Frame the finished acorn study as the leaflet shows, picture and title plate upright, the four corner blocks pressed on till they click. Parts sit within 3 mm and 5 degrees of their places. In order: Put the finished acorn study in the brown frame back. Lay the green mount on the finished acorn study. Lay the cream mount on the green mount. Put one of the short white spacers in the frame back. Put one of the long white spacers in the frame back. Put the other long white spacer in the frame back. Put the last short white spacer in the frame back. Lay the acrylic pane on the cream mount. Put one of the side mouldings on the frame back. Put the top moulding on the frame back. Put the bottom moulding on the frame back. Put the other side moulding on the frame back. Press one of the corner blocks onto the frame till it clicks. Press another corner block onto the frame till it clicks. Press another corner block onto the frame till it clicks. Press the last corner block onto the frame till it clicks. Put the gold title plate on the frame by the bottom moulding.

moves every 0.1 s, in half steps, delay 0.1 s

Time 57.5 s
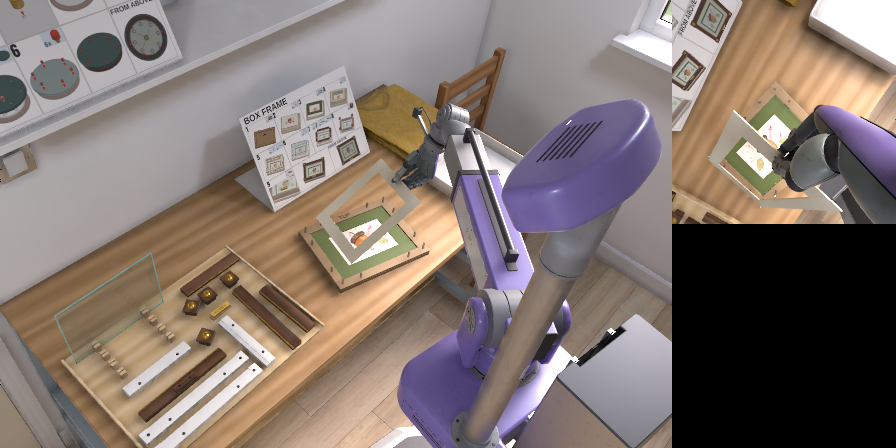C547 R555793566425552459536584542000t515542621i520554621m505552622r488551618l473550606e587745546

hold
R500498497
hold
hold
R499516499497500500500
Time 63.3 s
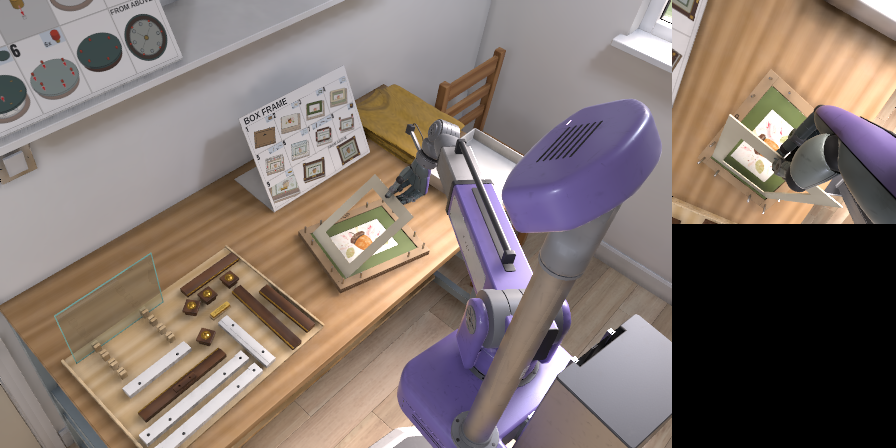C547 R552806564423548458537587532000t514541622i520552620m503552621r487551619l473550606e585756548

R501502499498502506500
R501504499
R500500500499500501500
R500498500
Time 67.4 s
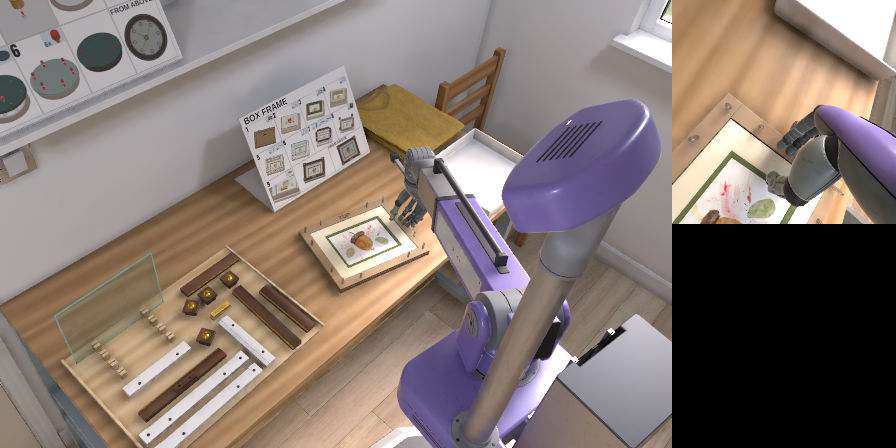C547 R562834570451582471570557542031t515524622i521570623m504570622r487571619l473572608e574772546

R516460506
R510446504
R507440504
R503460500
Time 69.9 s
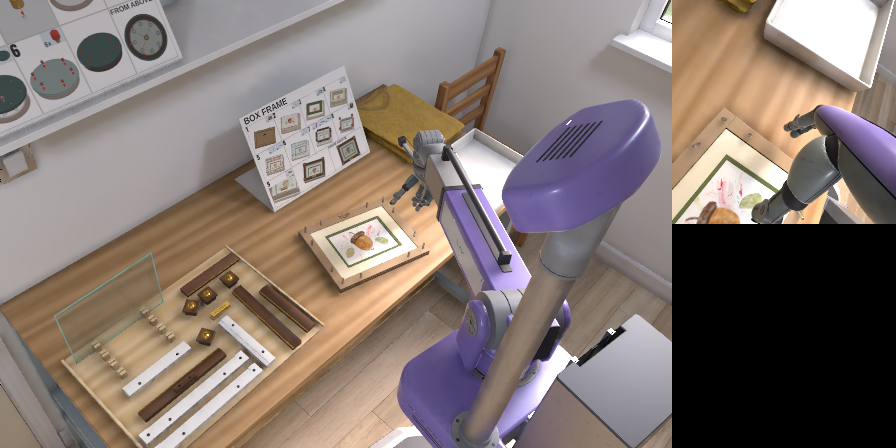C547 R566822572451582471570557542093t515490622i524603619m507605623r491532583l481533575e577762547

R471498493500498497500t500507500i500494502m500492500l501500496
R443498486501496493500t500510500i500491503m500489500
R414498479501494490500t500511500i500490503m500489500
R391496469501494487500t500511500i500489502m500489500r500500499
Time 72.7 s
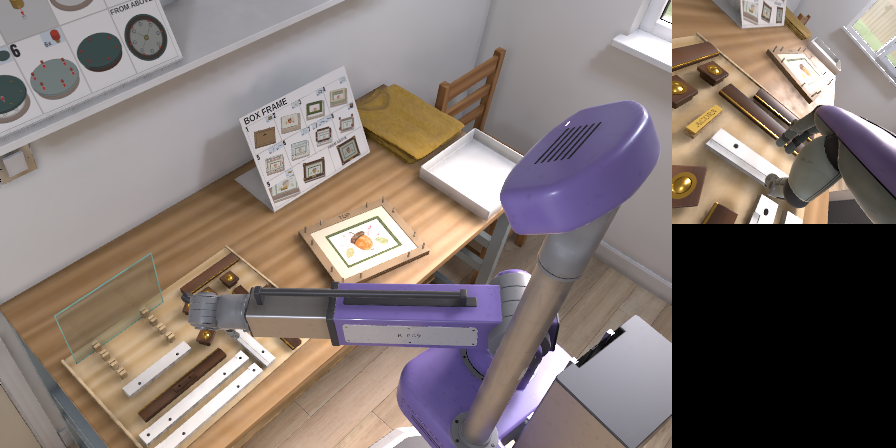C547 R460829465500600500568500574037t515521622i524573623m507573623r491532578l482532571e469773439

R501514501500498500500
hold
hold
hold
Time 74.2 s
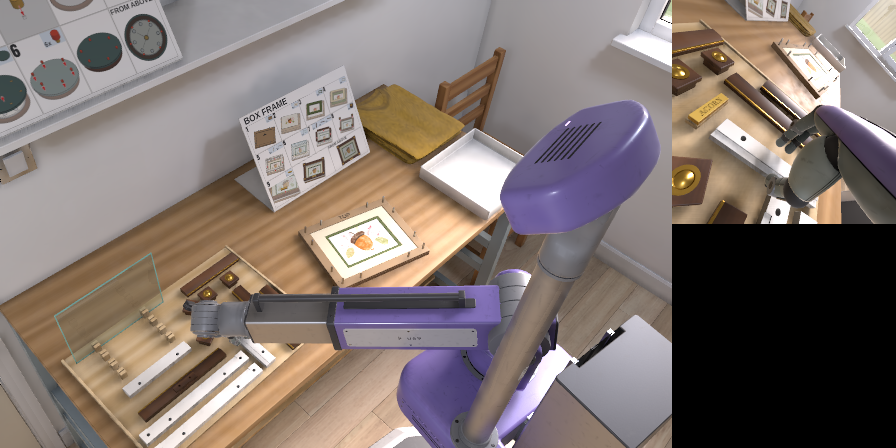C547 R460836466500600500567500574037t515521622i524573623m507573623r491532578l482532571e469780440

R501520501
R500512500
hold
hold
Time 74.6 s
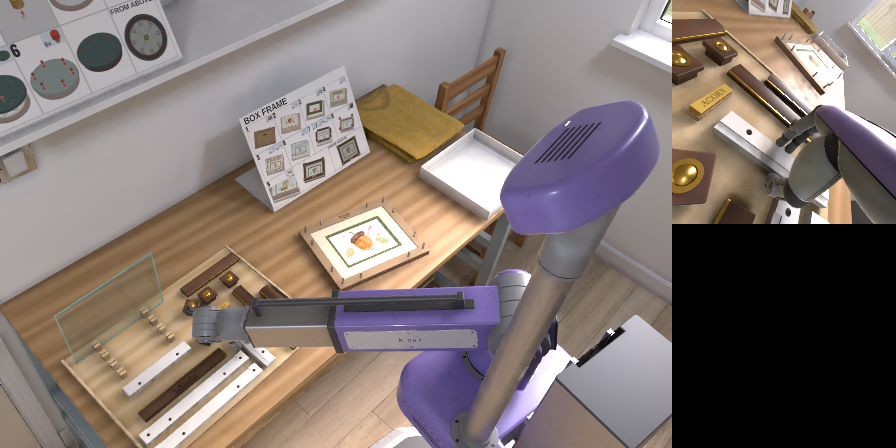C547 R460841466500600500567500574037t515521622i524573623m507573623r491532578l482532571e469784440

hold
Rt500504500i500496500m500497500
Rt500505500i500495500m500496500
Rt500505500i500495500m500496500
Rt500505500i500495500m500496500
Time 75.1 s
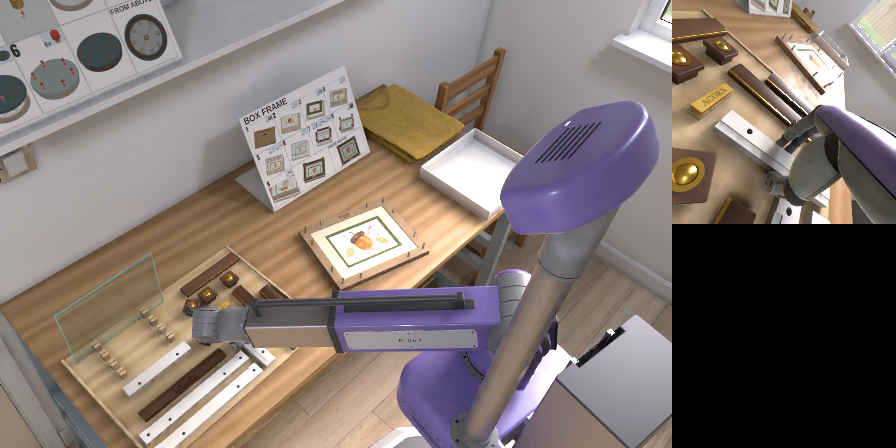C547 R460841466500600500567500574030t515525622i524570623m506570623r491532578l482532571e469784439

Rt500504500i500494500m500496500
Rt500499500i500499500m500496500
Rt500505498i499497499m500499499
Rt501512496i499494498m500496498r500499496l501500497
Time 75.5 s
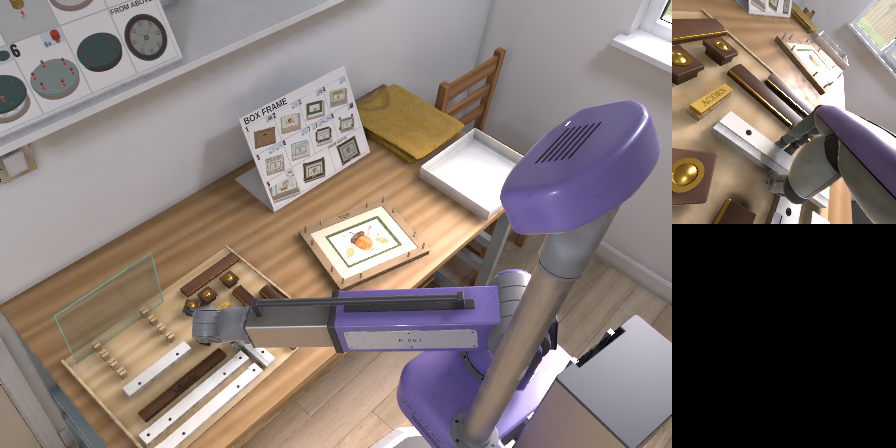C547 R460841466500600500567500574028t515525622i524568623m507568623r491532578l482532571e469784440

Rt502519494i499491498m499493497l502499496
Rt502519494i499490498m499492497r500499496
R503486500r500499496l502500496
R503468500t502517495r500499496l502499496
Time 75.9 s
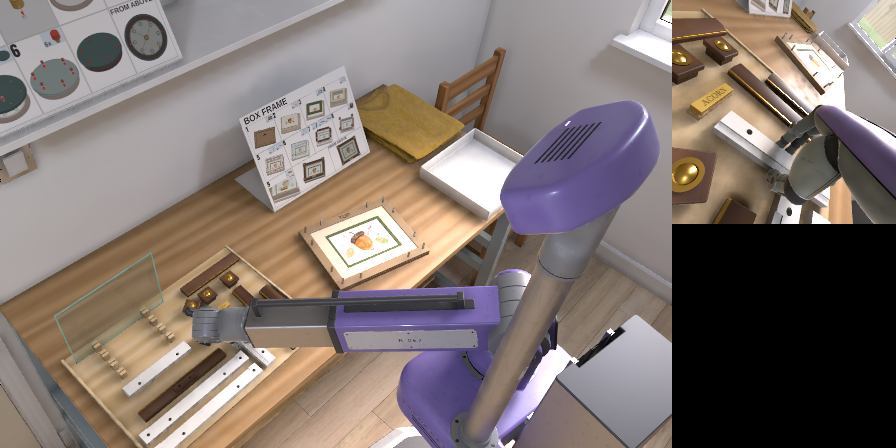C547 R460841466500600500567500574025t515527621i524567623m506568622r492531575l483531567e469784439

R503440503r500499496
R503414508499502501500r500499496l501499496
R513412533
R527436575500504500500r500499496l500500497
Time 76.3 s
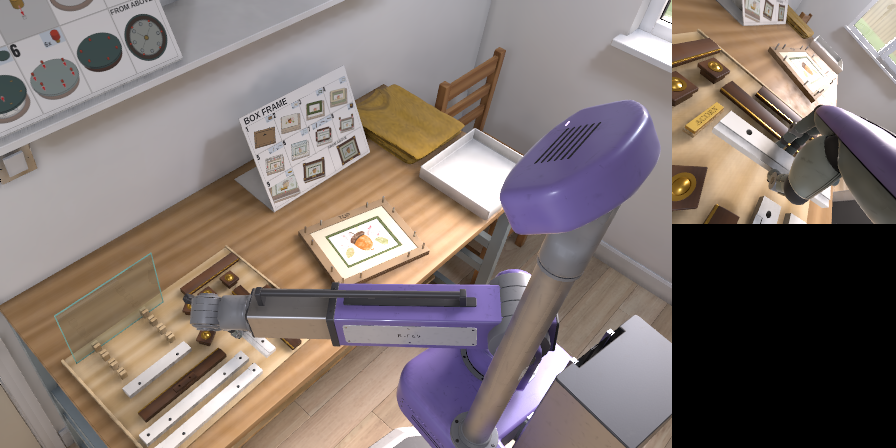C547 R461827467499600500567501574025t515527622i524567623m506567622r492529571l484530561e469775440

R540466611501506499500r500499496l500500498
R550486625500508500500
R560496625500508500500r500500496l500501498
R565498622503508500500
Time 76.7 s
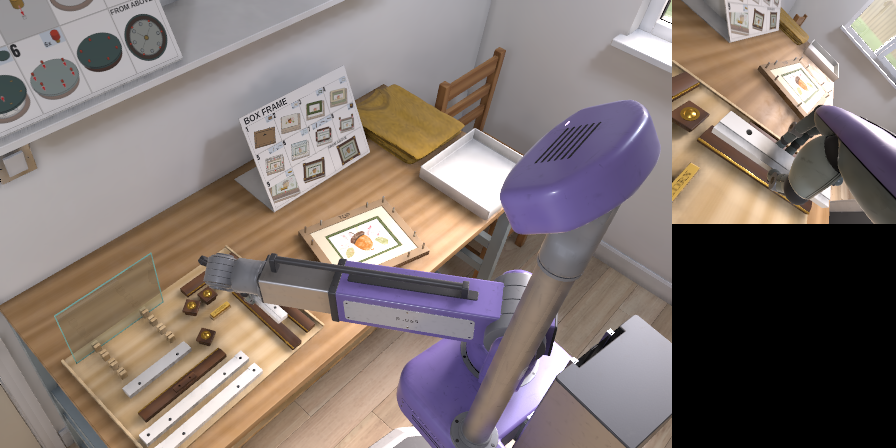C547 R469821489500600499571501571025t515527622i524567623m506567622r492528567l483530559e475767457

R571500619503508500500
R576500616503508500500i499490498r500500497
R583500614501508499500
R587498607501506499500
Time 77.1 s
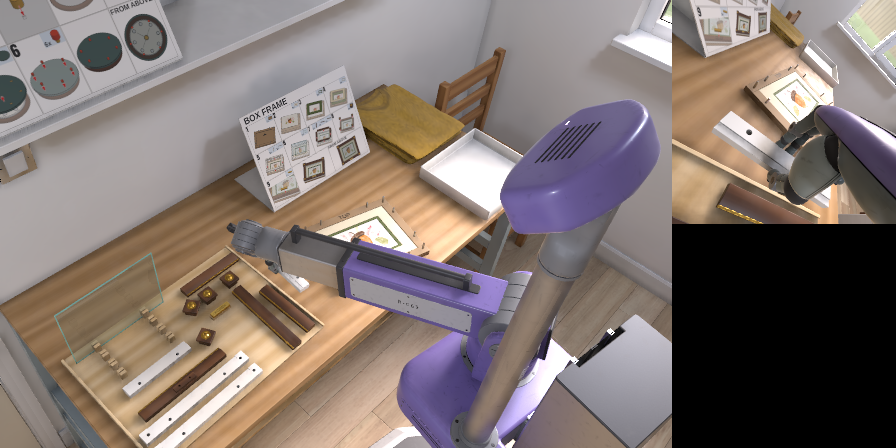C547 R482821513500600500574500567025t515527622i524567623m506567622r492529565l483531557e485767478

R592498604501508501500
R596500599501508501500
R602500596501508499500
R607500590501508499500
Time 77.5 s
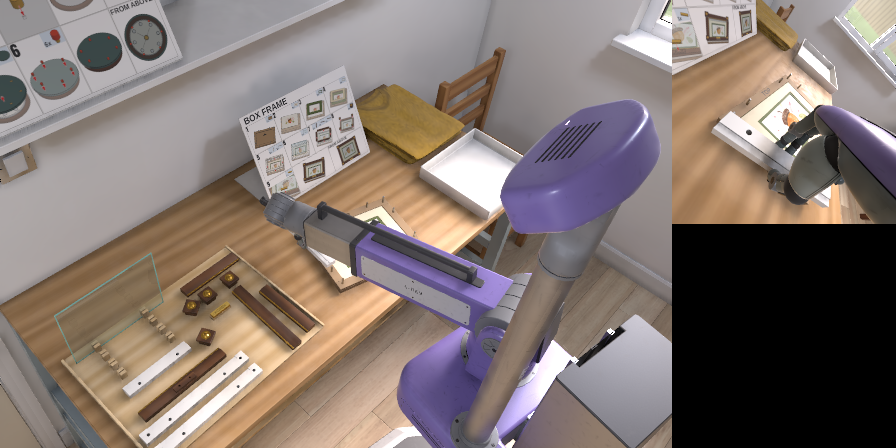C547 R501821534499600499578501563025t515527622i524567623m506567622r492529564l483531557e500767496

R610500584503508500500
R615500578503508500500
R617498573501508499500
R621498568501508499500
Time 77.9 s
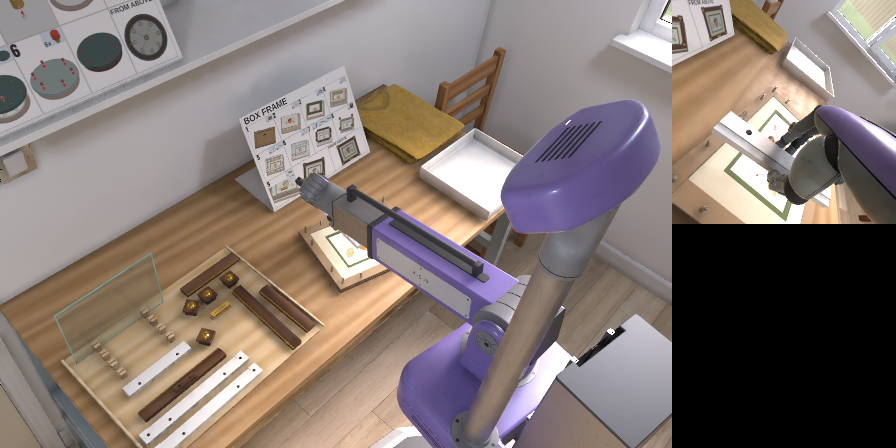C547 R523821551499600499581501558025t515527622i524567623m506567622r492529564l483531557e517767512

R625500564501508499500
R628500558501506499500
R626502548501506499500
R623504540501508499500
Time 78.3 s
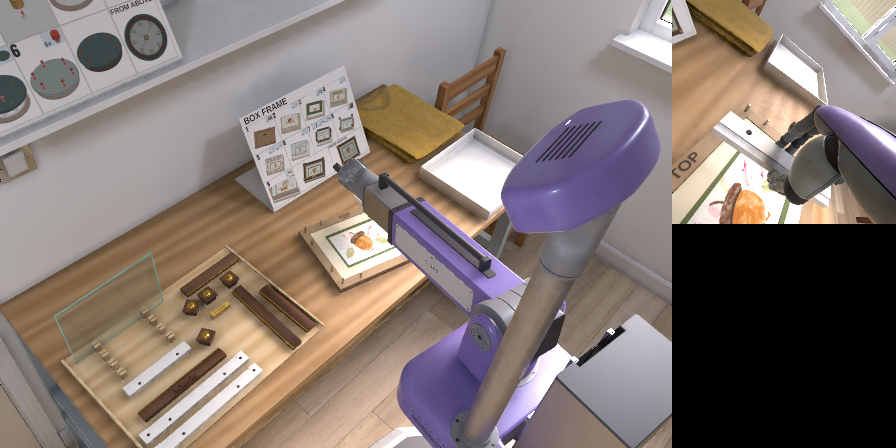C547 R547821564499600499584501554025t515527622i524567623m506567622r492529564l483531557e536766523

R602516530
R569534519501504499500
R536546508
R513546504501502499500
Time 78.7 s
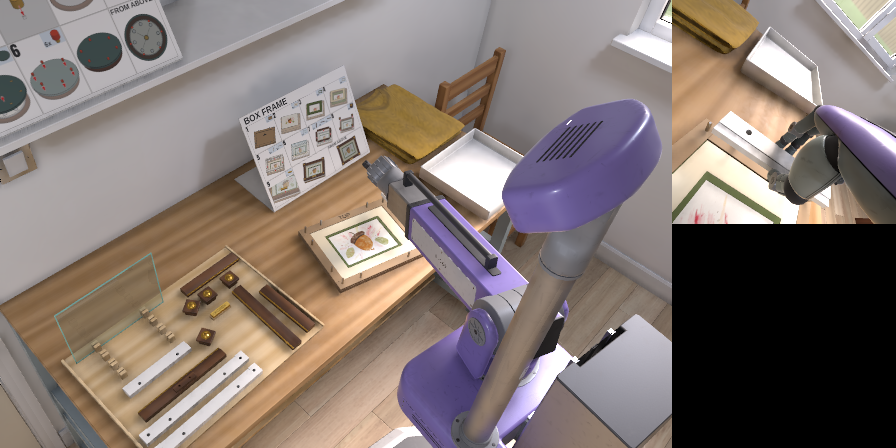C547 R565826569499600499586501551025t515527622i524567623m506567622r492529564l483531557e552769529

R504532501
R501516499
hold
hold
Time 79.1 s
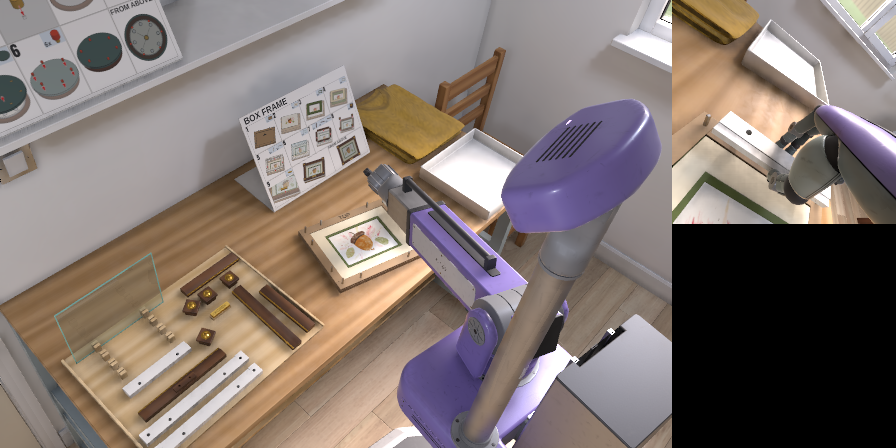C547 R566832570500600500586500551025t515527622i524567623m506567622r492529564l483531557e553776530

hold
R500498500503500500500
R500500500506500500500
R501502499
R501506499
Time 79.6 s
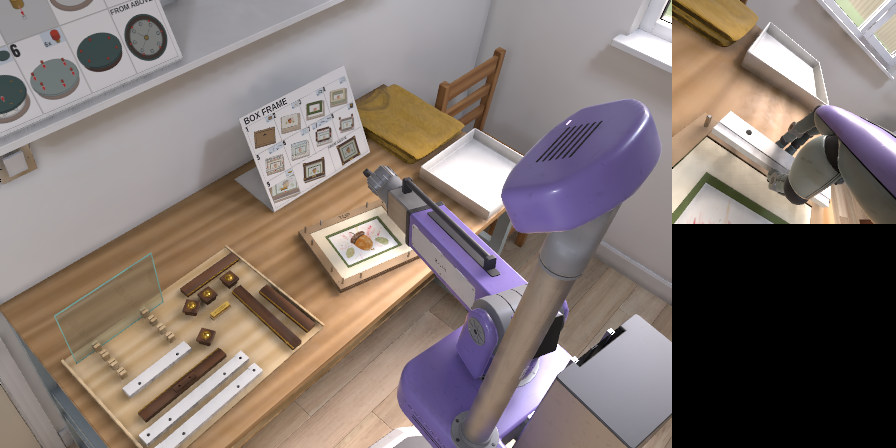C547 R566832570500600502586499551025t515527622i524567623m506567622r492529564l483531557e553776529

R501510499
R501510499
R501510499
R500508500
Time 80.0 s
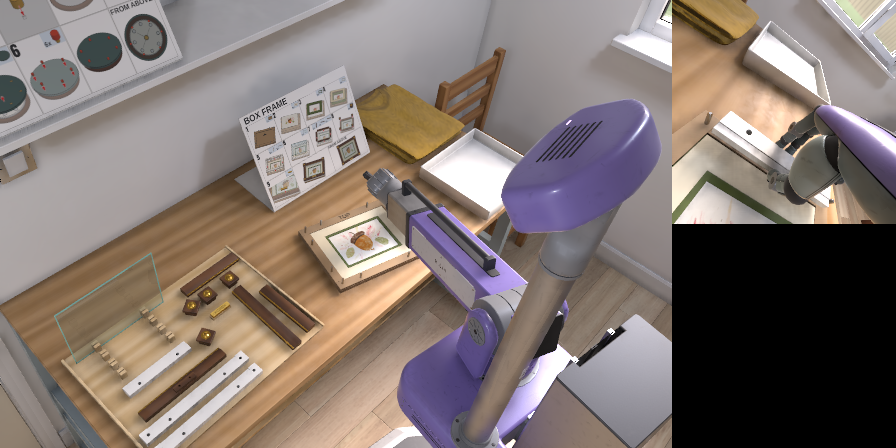C547 R566834570500600502586499551025t515527622i524567623m506567622r492529564l483531557e553778529

R500508500
R503508500
R503510500t501517495i498489498m500493498
R500510500
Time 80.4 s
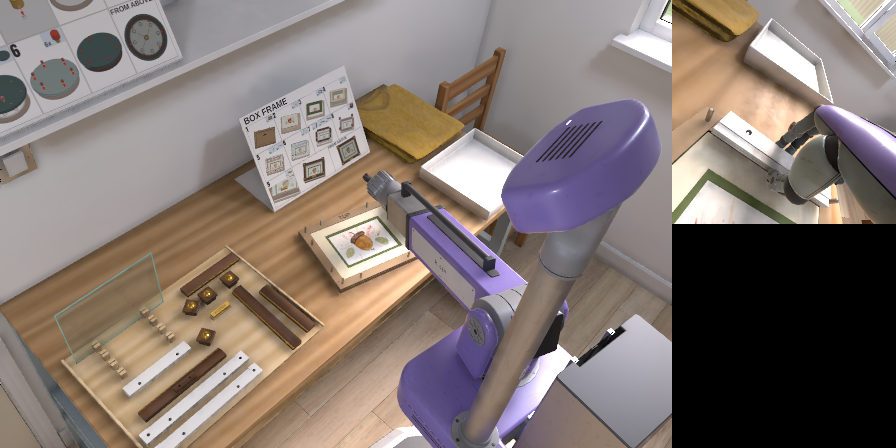C547 R566836570500600502586499551025t515527622i524567623m506567622r492529564l483531557e553779529

R500510500
R501510499
R501508499
hold
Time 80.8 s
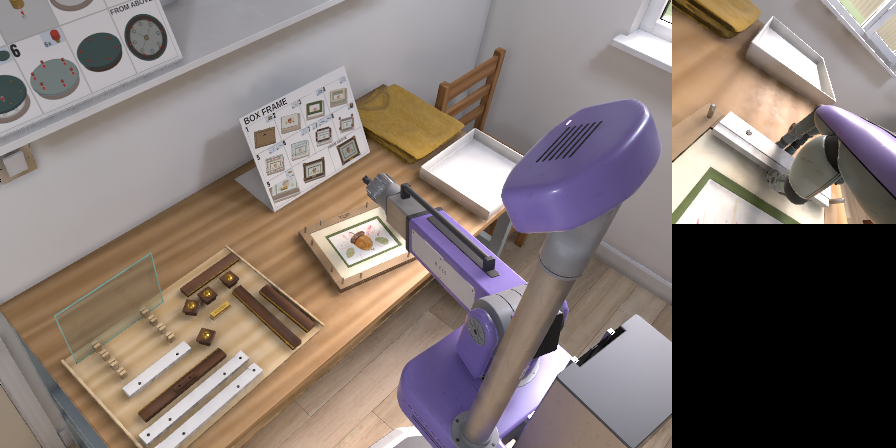C547 R566838570500600502586499551025t515527622i523567623m506568622r492529564l483531557e553781529

hold
Rt501509498i499494499m500496499r500500499
Rt501500500i500499500m500499500r500500499
R501500499t500499500i500501500m500501500r499500500
Rr499500500
Rt500499500i500501500m500501500r500500499
Ri500501500m500501500r500500499
Rt500496500i500504500m500504500
Rt500495500
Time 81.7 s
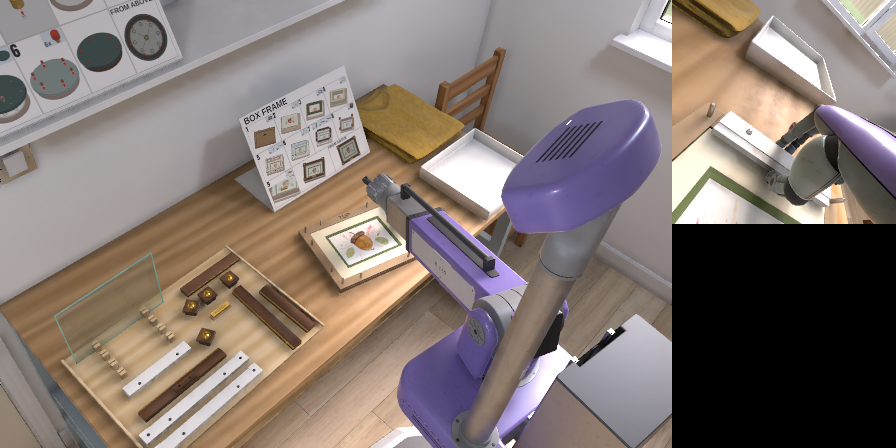C547 R566838570500600502586499551029t515525622i523570623m506570623r492529565l483531557e553781529

Ri500502500m500502500
Rt499496500m500499500
hold
R500498500
hold
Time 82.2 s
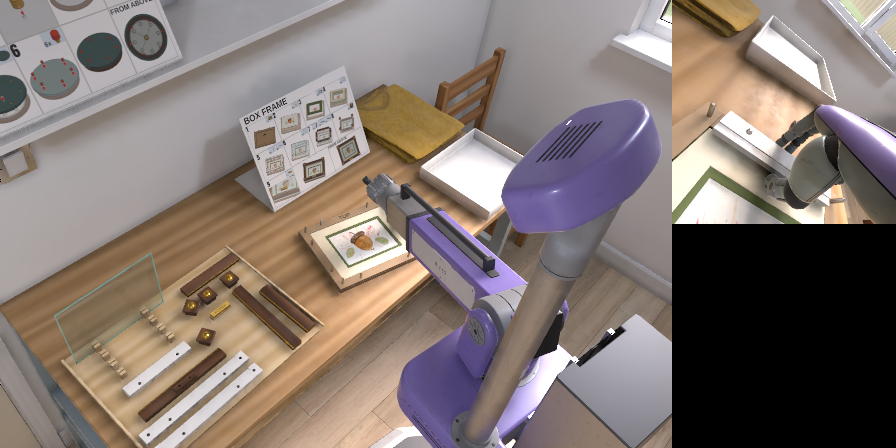C547 R566838570500600502586499551036t514520622i523572623m506571623r492529565l483531557e553782529

Rt500501500i500501500r500500502l500500502
R501486499t501502500m500501500r500500503l500499505
R501468499r499502509l500500509
R496444502501498499500l500500506
R483420507501490499500r500501505
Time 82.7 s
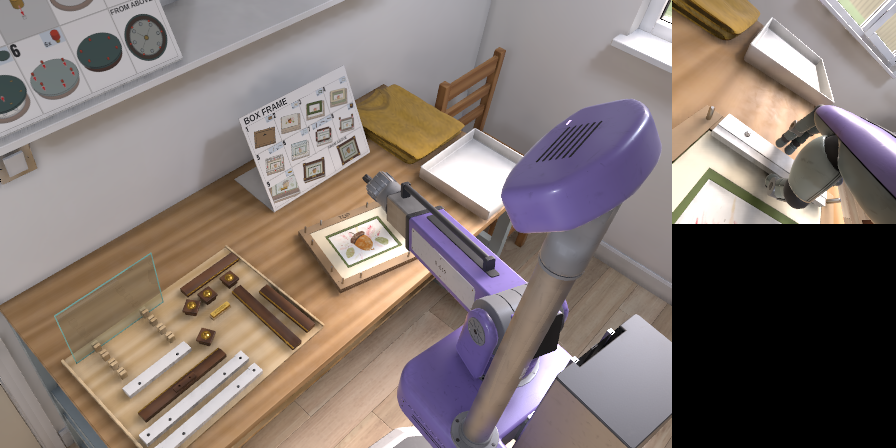C547 R566835570500600502586499551036t515521622i523573623m506572623r492529569l482530561e553779529

R455422514500476500500r500501503l500500504
R421448523499456501500r500501503l500500504
R394478529500442500500r500501504l500502506
R382492524500438500500l500501502
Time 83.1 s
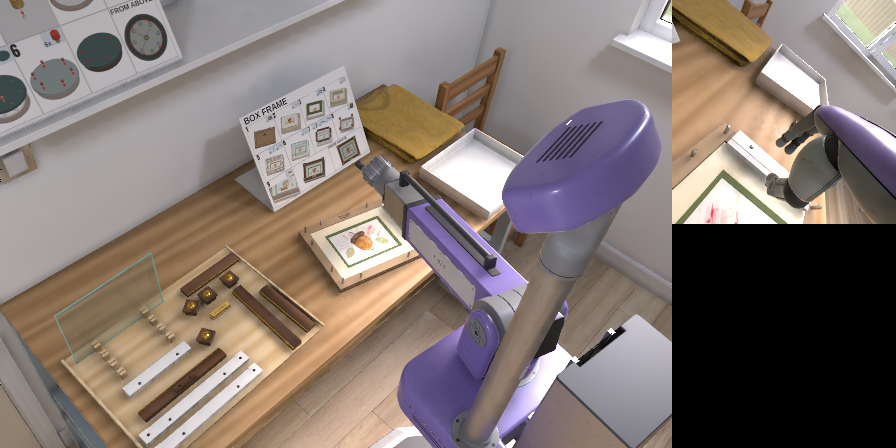C547 R557822572500600502577498564036t515522622i523573623m506572623r492531575l482530567e549768528

R378498517501436501500r500500501l500501502
R376500507500436503500l500501501
R372500499500436503500
R372498490500438503500
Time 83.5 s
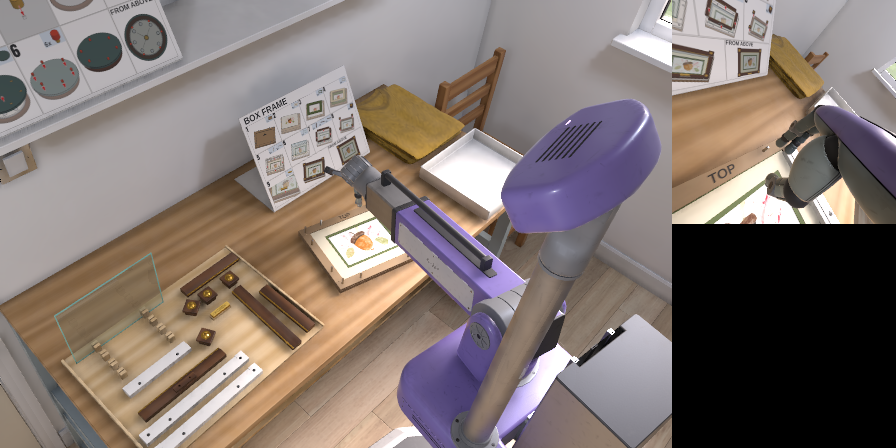C547 R532821576500600502542498591036t515522622i523573623m506572623r492531578l482532570e537767527

R371498482500438503500l500500501
R371500473500436503500
R372500466500436503500
R374500458500436503500
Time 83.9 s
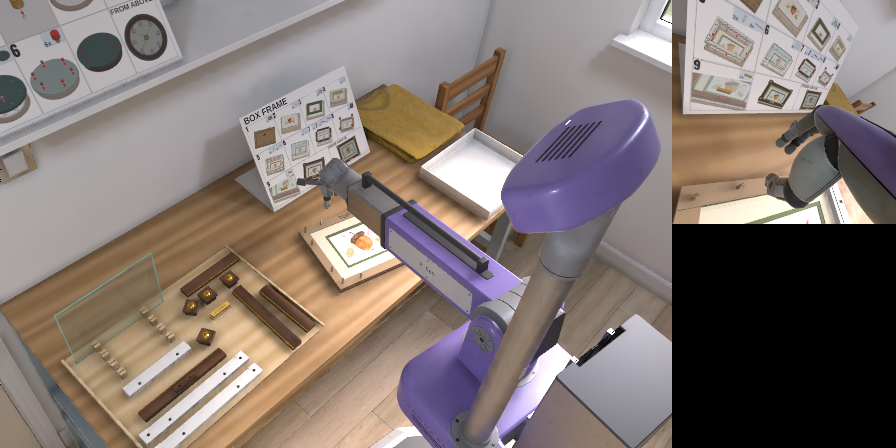C547 R506821572499600501500499600036t515522622i523573623m506572623r492531578l482532570e525767524

R378500448499436501500
R379500438499436501500
R384498432500436503500
R389498426500436503500
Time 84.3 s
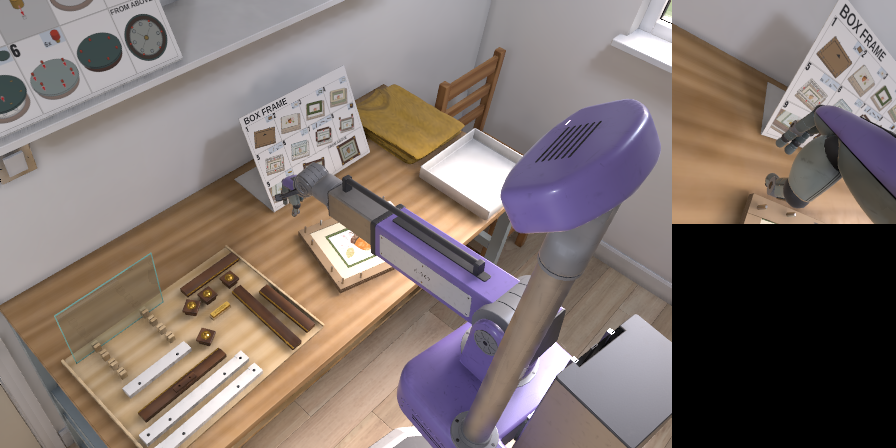C547 R481821562499600500457499590036t515522622i523573623m506572623r492531578l482532570e513767520

R395500420499436501500
R400500414499436501500
R407498406497436503500
R414498402497436503500
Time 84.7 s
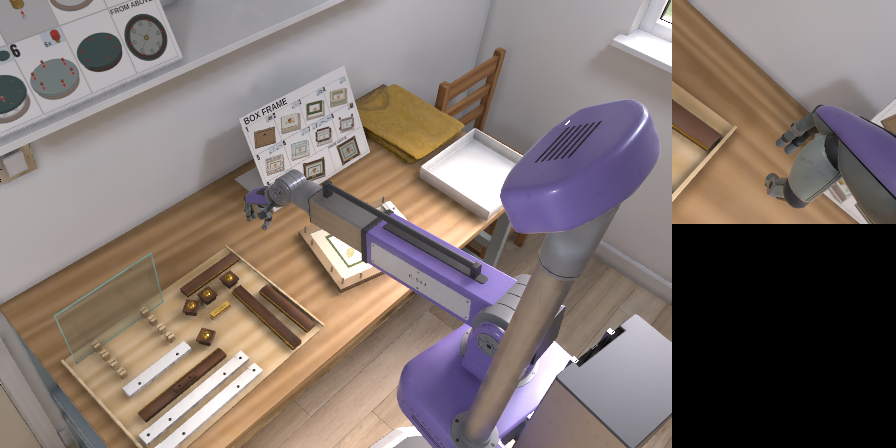C547 R459821546500600501422499563036t515522622i523573623m506572623r492531578l482532570e501767514

R422498398499438501500
R427500395499438501500
R436500392499436501500
R444498391497436500500
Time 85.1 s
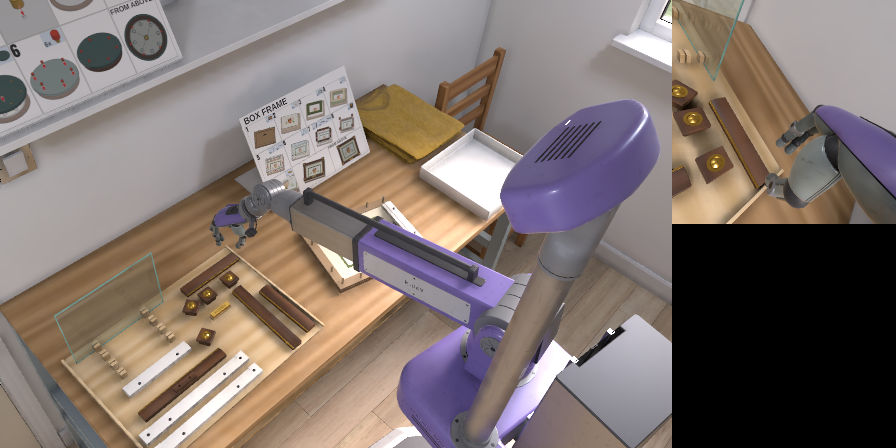C547 R442821525500600500403500523036t515522622i523573623m506572623r492531578l482532570e490767507

R453498391497438500500
R458498390496438502500
R465498389496436502500
R472498390499436501500
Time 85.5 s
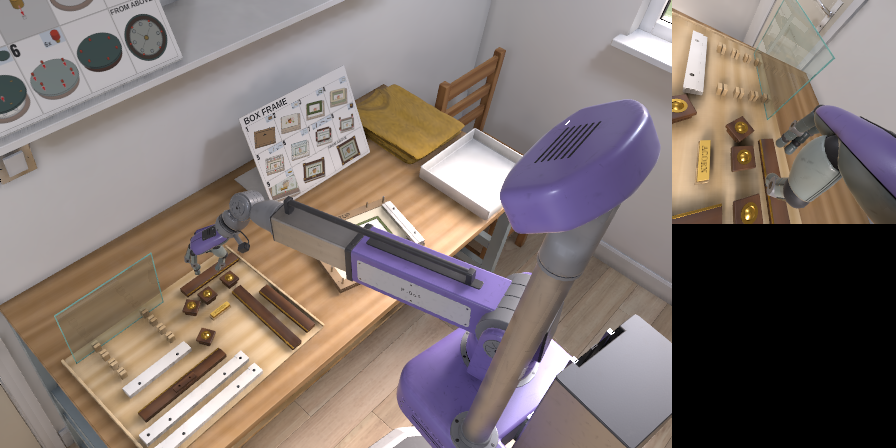C547 R432821503500600500402500480036t515522622i523573623m506572623r492531578l482532570e480767499

R480498394499436501500
R487498395497436500500
R491498396497436500500
R497498401499438499500
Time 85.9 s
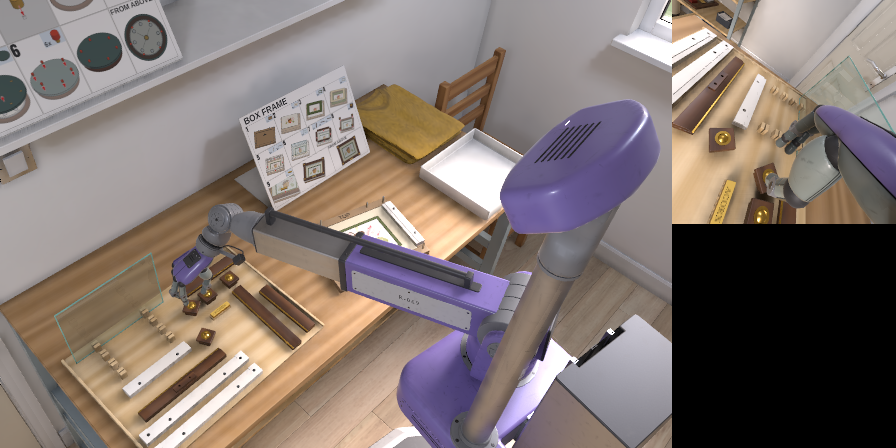C547 R427821481500600500421500439036t515522622i523573623m506572623r492531578l482532570e469767490

R503500406499438499500
R506500409499436499500
R511500413499436499500
R514498418499436499500
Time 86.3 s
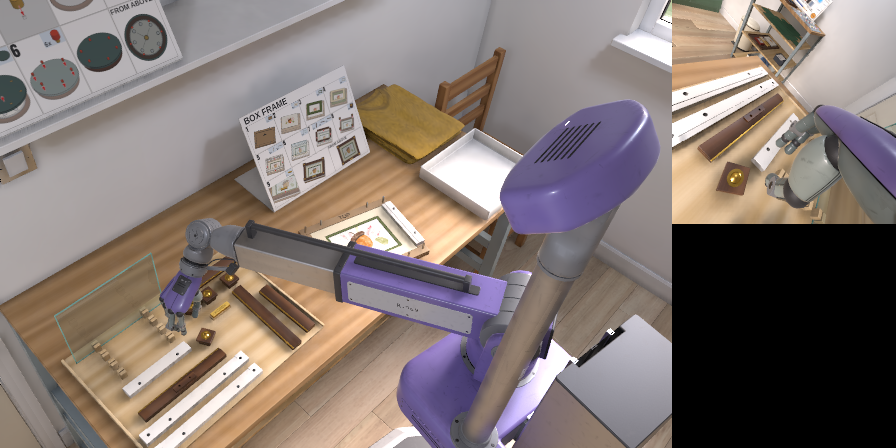C547 R427821462500600500454500411036t515522622i523573623m506572623r492531578l482532570e460767479

R517498424499436499500
R517498430499438499500
R520500435499438499500
R521500441499438499500i500499499
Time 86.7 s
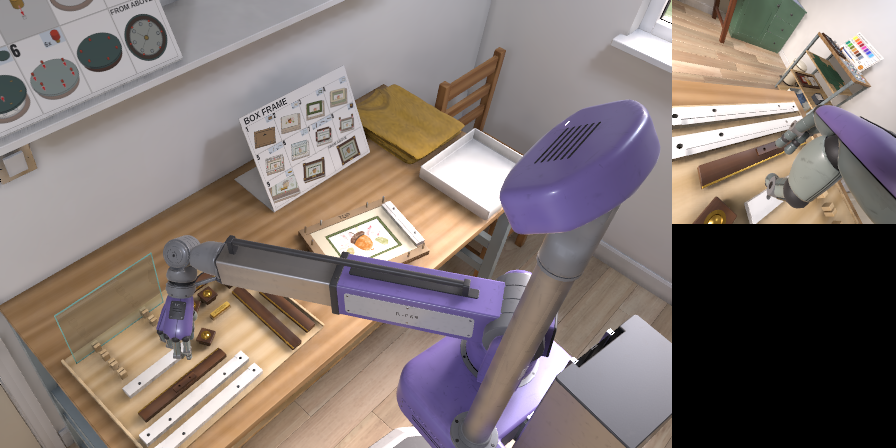C547 R430821446500600500497500400036t515522622i523573623m506572623r492531578l482532570e451767467

R520500445499436499500
R517498448500436500500
R516500452500436500500
R513504458499438499500
